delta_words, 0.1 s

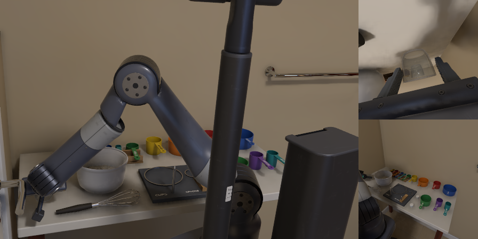R -357 618 1017, -31 58 75, -92 1 -38, 70. Base. Camera 1491, 2 35 94, 100 -7 0

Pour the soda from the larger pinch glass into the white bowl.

R right 0 tipaway 0 open 11
